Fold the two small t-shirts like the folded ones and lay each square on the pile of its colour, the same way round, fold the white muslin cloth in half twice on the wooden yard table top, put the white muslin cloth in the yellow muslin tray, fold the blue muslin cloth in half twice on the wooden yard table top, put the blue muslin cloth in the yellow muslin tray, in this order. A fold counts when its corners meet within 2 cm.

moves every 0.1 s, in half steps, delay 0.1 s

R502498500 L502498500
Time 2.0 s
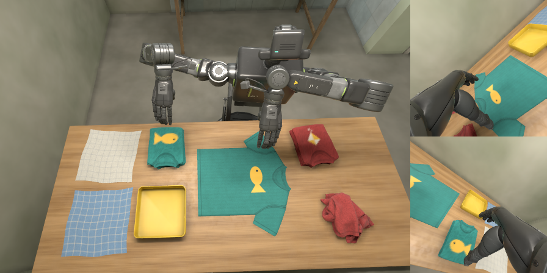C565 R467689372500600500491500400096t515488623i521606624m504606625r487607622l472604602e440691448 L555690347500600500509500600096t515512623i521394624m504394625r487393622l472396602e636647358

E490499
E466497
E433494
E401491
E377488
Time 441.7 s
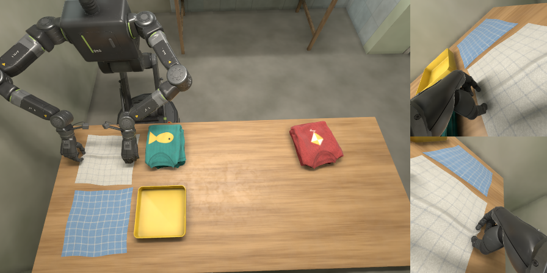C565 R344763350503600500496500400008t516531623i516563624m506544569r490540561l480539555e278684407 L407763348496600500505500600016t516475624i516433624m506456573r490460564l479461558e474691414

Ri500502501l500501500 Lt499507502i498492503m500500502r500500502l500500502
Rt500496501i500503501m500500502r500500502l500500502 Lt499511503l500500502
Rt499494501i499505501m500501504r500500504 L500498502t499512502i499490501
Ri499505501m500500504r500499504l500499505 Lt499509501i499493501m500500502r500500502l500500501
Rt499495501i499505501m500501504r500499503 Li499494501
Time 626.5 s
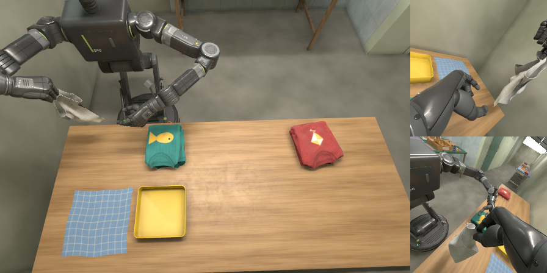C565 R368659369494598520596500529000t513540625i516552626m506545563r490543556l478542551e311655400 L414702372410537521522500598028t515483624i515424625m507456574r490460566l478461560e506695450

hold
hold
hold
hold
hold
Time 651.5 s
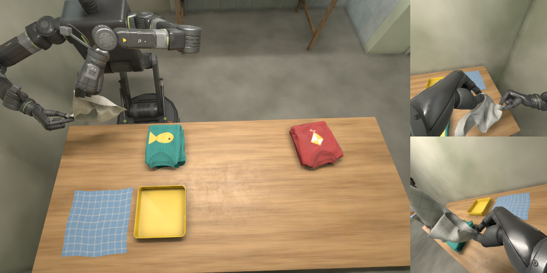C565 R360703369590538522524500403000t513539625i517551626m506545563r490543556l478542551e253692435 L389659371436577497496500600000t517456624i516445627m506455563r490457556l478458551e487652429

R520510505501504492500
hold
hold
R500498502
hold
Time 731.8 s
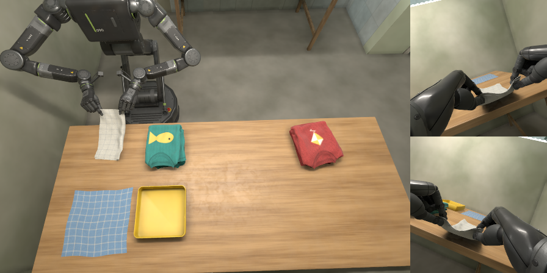C565 R364748405546569444503436423000t514541625i516553626m506545563r490543556l478542551e269701452 L391748406458568440497564576000t515461625i517448626m507455563r490457556l478458551e482733486

R499464522534500502500 L499466524534500502500
R499468522532500502500 L499470524534500502500
R501472522530500502500 L499472522532500502500e508462464
R499476522528500501500 L499474520528502501500
R499478518524500501500 L499478518524502501500
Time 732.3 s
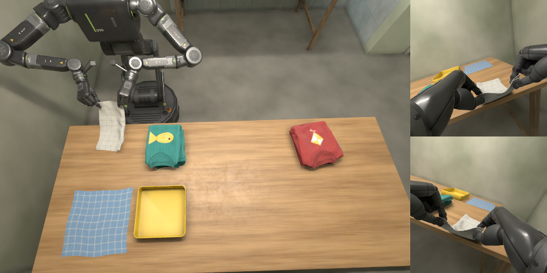C565 R364740412545583466503461408000t515541625i516554626m506545563r490543556l478542551e265689452 L390740413458583463496539592000t515461625i517448626m507455563r490457556l478458551e485724477

R499482516520500501500e498462498 L499482518520500501500
R499486514518500501500 L499486516518500501500
R501486512514500501500 L499486512514500501500
R499488510512500501500 L499488510512500499500
R499490510510500501500 L500490508510500499500
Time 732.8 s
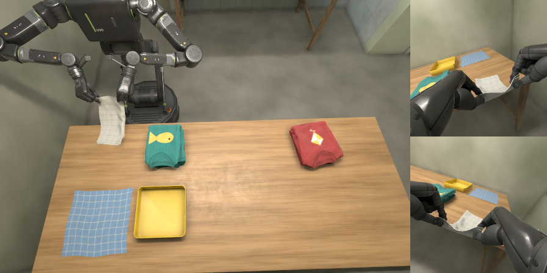C565 R364736416545588482503478403000t515541625i516554626m506545563r490543556l478542551e265681451 L390736417457588479496522597000t515461625i517448626m507455563r490457556l478458551e485719472

L500494506506500500500
hold
hold
hold
hold
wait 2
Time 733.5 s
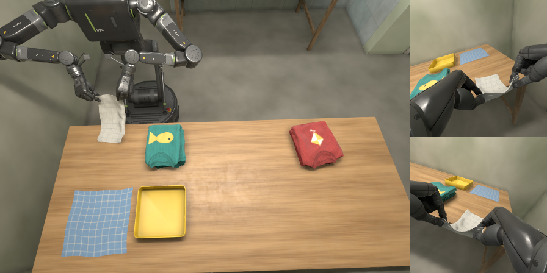C565 R364735417544588486503482402000t515541625i516554626m506545563r490543556l478542551e265679452 L390735419457589483496517598000t515461625i517448626m507455563r490457556l478458551e484718471

hold
hold
hold
hold
hold
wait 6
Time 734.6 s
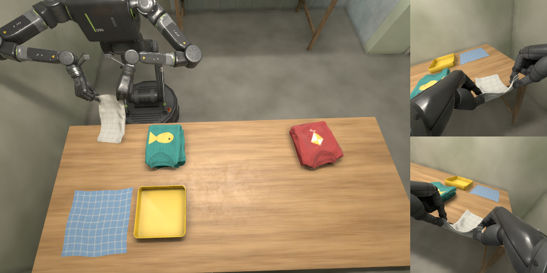C565 R364735417545588486503482402000t514541625i516554626m506545563r490543556l478542551e265679452 L390735419457589483496517598000t515461625i517448626m507455563r490457556l478458551e484718471

hold
hold
hold
hold
hold
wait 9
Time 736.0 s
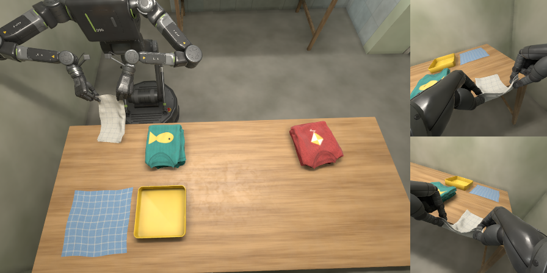C565 R364735417545588486503482402000t514541625i516554626m506545563r490543556l478542551e265679452 L390735419457589483496517598000t515461625i517448626m507455563r490457556l478458551e484718471

hold
hold
hold
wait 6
R500498494504500500500 L500498494504500500500
R501498486506500500500 L501498486506500500500
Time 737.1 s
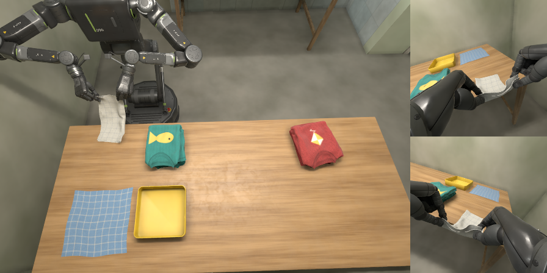C565 R364735417545588486503482402000t514541625i516554626m506545563r490543556l478542551e265679452 L390735419457589483496517598000t515461625i517448626m507455563r490457556l478458551e484718471

R501498482508500500500 L501498482508500500500
R499500482508500500500 L501498480508500500500
R499498482510500501500 L499498480508500500500
R499498480510500501500 L499500480510502501500
R501498478510500501500 L499500478512502501500
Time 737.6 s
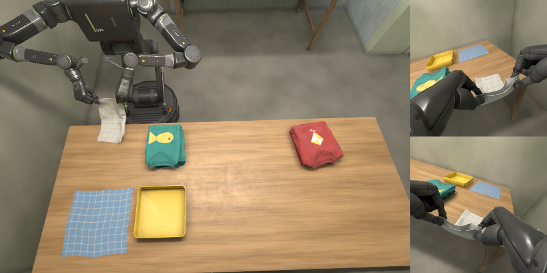C565 R364735413544589492504490401000t514541625i516554626m506545563r490543556l478542551e265677451 L390735414457589489496510599000t515461625i517448626m507455563r490457556l478458551e483716468

R501500478512500501500 L501498474512500501500
R499502476512502501500e510480493 L501498472512500501500
R497502474512502501500 L500502472512502501500
R500502472514502501500 L500502470514502501500
R498504472516502501500 L500506468514500501500
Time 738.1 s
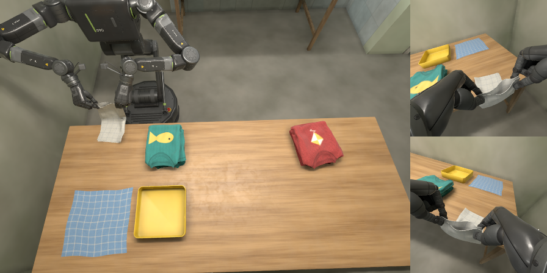C565 R364736407544590502503500400000t514541625i516554626m506545563r490543556l478542551e268673449 L390736407456590500498499600000t515461625i517448626m507455563r490457556l478458551e480714464

R498510472516502501500 L500510466516502501500
R498514472516502501500 L498514466516502501500
R498518472516502501500 L498518466516502499500
R496522472516502501500 L498522466516502499500e477492477
R496524472516504499500 L498524466516502501500
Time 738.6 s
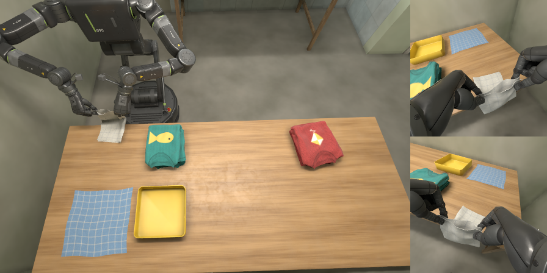C565 R363740399544589514501516401000t514541625i516554626m506545563r490543556l478542551e272671447 L390740398456589514499484599000t515461625i517448626m507455563r490457556l478458551e475713459

R495522474516504501500 L500524466516502501500
R497522476516502501500e523506485 L498520468514502501500
R495522476514502501500e521506487 L498522470514502499500
R495522478514504499500 L498522472514502499500
R497522478512504499500 L497522474512504499500
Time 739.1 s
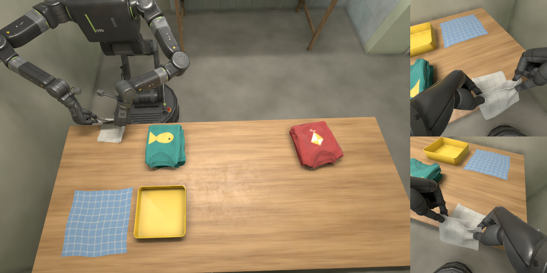C565 R362746392544586526499530405000t514541625i516554626m506545563r490543556l478542551e277673443 L389746389456586528502470595000t514461625i517448626m507455563r490457556l478458551e468712453

R497522482510502501500 L497520476510502501500
R497520484508502500500 L499520478508502500500
R499518486508502500500 L501518482506502500500
R499516486506502500500 L499516484506500498500
R499514488504502500500 L499514484504500498500
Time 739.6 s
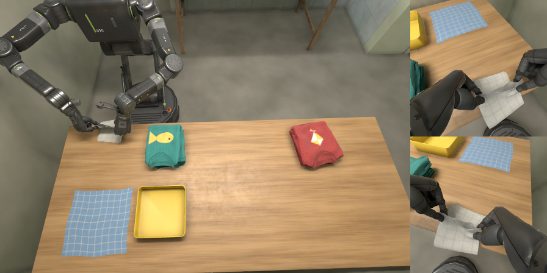C565 R361752387545583534497539408000t514541625i516554626m506545563r490543556l478542551e281678440 L388752383458582537504460592000t514461625i517448626m507455563r490457556l478458551e460711449

R499514488504502500500 L499514486504500500500
R499512490 L501514488502500500500
R498512492502500500500 L501510490502500500500
R498512492502500500500 L501510490
R500508492 L498508492502502500500
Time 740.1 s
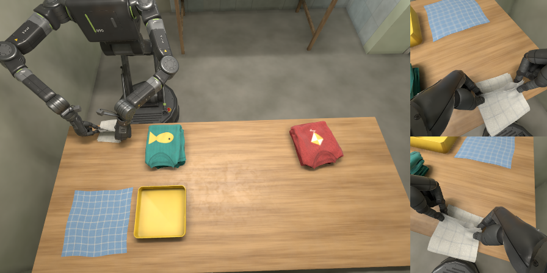C565 R361756383545581536496542410000t514542625i516554626m506545563r490543556l478542551e284682439 L388757379458581541504457590000t514461625i517448626m507455563r490457556l478458551e455711447

R500504496502500500500 L500504496
hold
L502498502
hold
hold
